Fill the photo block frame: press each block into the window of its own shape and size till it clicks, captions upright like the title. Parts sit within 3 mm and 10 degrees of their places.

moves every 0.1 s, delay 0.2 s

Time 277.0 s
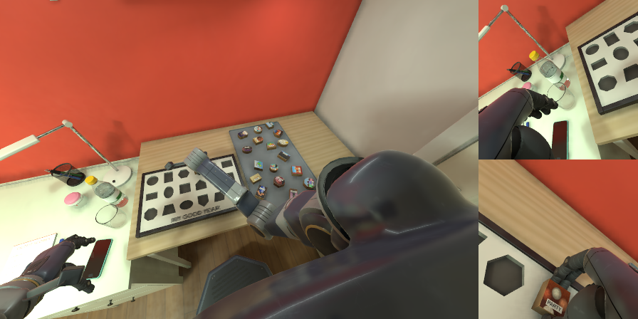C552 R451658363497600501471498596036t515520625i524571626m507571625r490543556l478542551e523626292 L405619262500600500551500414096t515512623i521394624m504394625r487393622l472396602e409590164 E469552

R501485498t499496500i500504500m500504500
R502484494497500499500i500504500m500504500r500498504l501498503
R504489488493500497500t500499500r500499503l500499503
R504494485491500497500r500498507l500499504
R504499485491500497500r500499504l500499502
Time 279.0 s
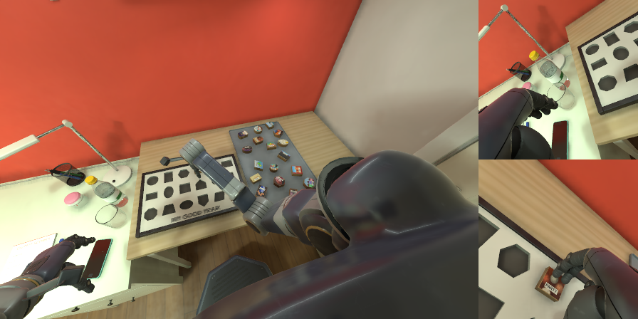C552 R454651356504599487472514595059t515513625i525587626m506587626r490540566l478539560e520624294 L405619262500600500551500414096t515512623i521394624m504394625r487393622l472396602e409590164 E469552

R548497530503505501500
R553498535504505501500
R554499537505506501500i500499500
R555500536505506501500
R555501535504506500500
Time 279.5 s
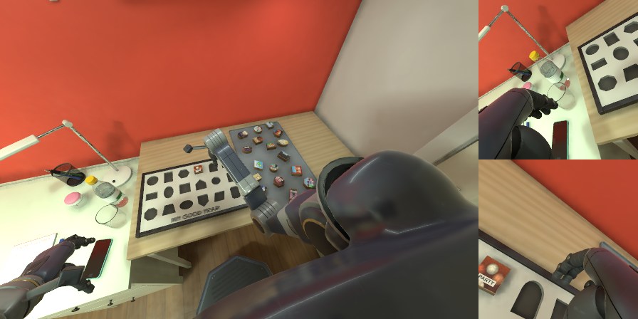C552 R472649369502600491478509597054t515512625i524582626m506581625r490540566l478539560e526626294 L405619262500600500551500414096t515512623i521394624m504394625r487393622l472396602e409590164 E469552

R554502535504506500500e512499508
R548506532504506500500
R540510526504505500500
R527510517503503500500
R516509510502502500500
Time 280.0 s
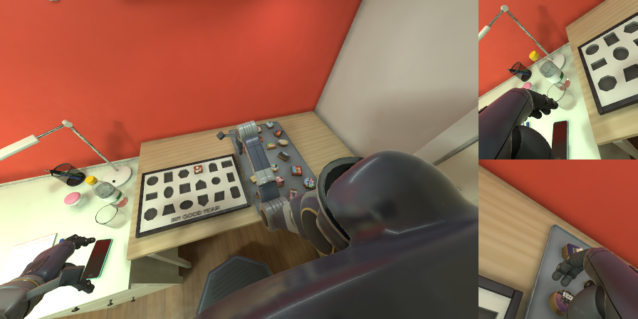C552 R504650391500600499491501600054t515512625i524581626m506581625r490540566l478539560e532626297 L405619262500600500551500414096t515512623i521394624m504394625r487393622l472396602e409590164 E469552

R507505504
R502501500
hold
hold
hold
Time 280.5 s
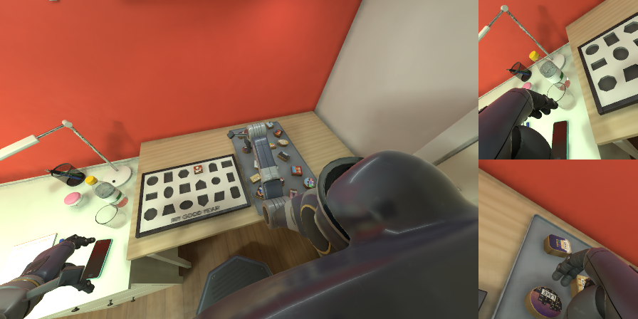C552 R513654397500600502494498600054t515512625i524581626m506581625r490540566l478539560e534626297 L405619262500600500551500414096t515512623i521394624m504394625r487393622l472396602e409590164 E469552

hold
hold
R499499499
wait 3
R500511499500496500500t500505500i500495500m500495500
R500521500501493501500
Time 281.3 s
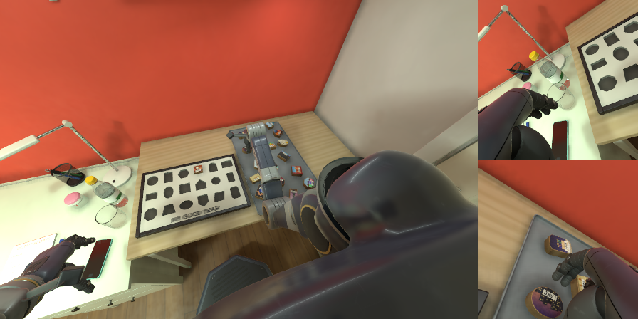C552 R512654397500600502494498600054t515512625i524581626m506581625r490540566l478539560e534626297 L405619262500600500551500414096t515512623i521394624m504394625r487393622l472396602e409590164 E469552

R501516500501495501500i500495500m500495500
R501505499500498500500t500504500i500495500m500495500
Rt500504500i500494500m500495500
Rt500504500i500495500m500495500
Rt500505500i500494500m500495500
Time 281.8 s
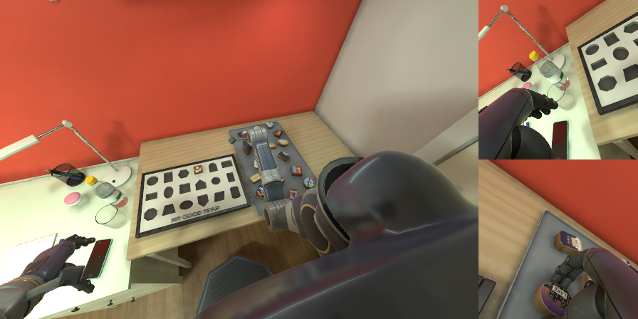C552 R512660397499600503487497599043t515517625i524575626m506575625r490540566l478539560e535627296 L405619262500600500551500414096t515512623i521394624m504394625r487393622l472396602e409590164 E469552

R501498500t500500499i500499500m500498500
R501489500t501517496i499492498m500494498r500500499l501500499
R501479499t503533490i498485496m500487495r500500497l501500497
R498477495500496500500t505544483i497479493m499481492
R493480490500489500500t505542483m499480492r500500497l501500497
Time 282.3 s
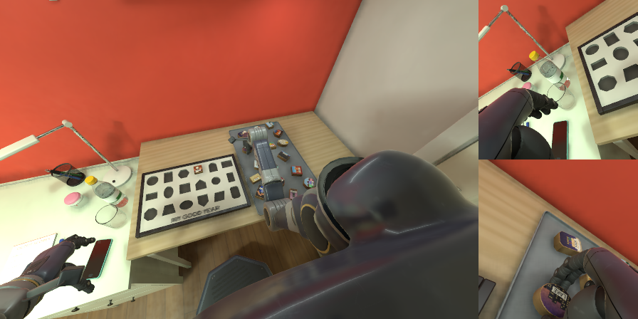C552 R512658397500600503487497599035t515520624i524570626m506570625r490540566l478539560e535626296 L405619262500600500551500414096t515512623i521394624m504394625r487393622l472396602e409590164 E469552

R487485483500480501500t505542482i497477492m499478491r500500497l501500498
R481491476499471501500l501500498
R476495470499464501500t504542482r500500497l500500498
R472498466499459501500
R471499464499457501500m500479491r500501497l500500498
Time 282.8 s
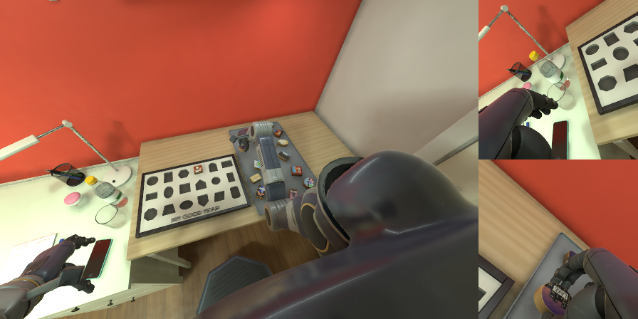C552 R507649391498600503464497593032t515523624i523570625m505570625r490540562l479539556e536627296 L405619262500600500551500414096t515512623i521394624m504394625r487393622l472396602e409590164 E469552

R471500465499457501500
R470500465499457501500r500501498l500501498
R470500465498457501500
R470500464498457500500
R470499464498457500500r500501499l500501499
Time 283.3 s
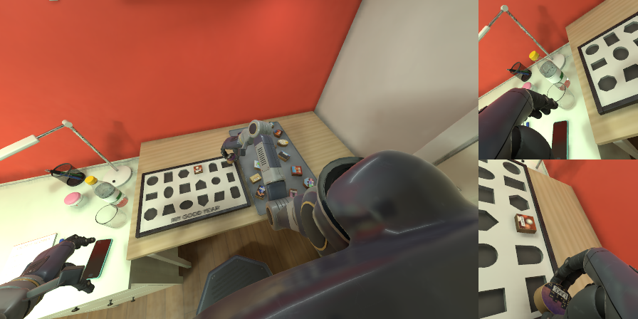C552 R490648370497600499406497533032t515523624i523570625m506570625r490541558l479540553e537626297 L405619262500600500551500414096t515512623i521394624m504394625r487393622l472396602e409590164 E469552

R470499464498457500500
R471500465498457500500
R470500464498457500500r499501499l500501499
R470499464499458499500
R470499464499458499500
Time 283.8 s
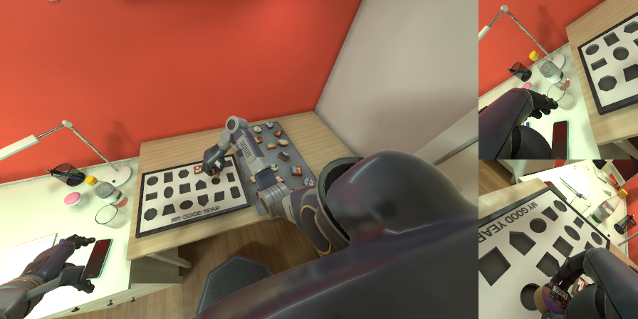C552 R473648351500600495412498452032t515523624i523570625m506570625r490542557l478541551e531621307 L405619262500600500551500414096t515512623i521394624m504394625r487393622l472396602e409590164 E469552

R470500464499457499500
R471500464499458499500
R472501465499459499500
R475504468500463499500
R479506473500469500500
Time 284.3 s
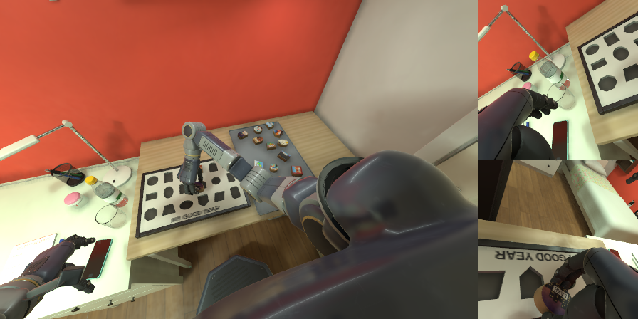C552 R456649331507600496476498403032t515523624i523570625m506570625r490542556l478542551e515610315 L405619262500600500551500414096t515512623i521394624m504394625r487393622l472396602e409590164 E469552

R486507482500479500500
R493507490500488500500
R498504495500494501500
Rt503542482i498477492r500501500
hold
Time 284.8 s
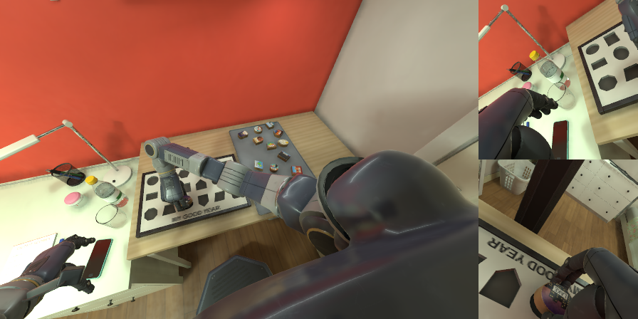C552 R446652319510600500526497404032t515523624i523570625m506570625r490542556l478542551e499601314 L405619262500600500551500414096t515512623i521394624m504394625r487393622l472396602e409590164 E469552

R501500500
hold
hold
hold
hold
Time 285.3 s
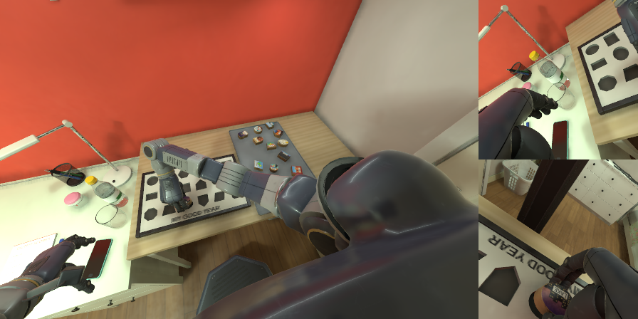C552 R446653318509600500528498404032t514523624i524569625m506570625r490543556l478542550e499601313 L405619262500600500551500414096t515512623i521394624m504394625r487393622l472396602e409590164 E469552

R502499500
R503499500
hold
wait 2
R502505499500501499500t504535487i497481494m499482493
R503510499500503499500t503529491i498484496m500485495
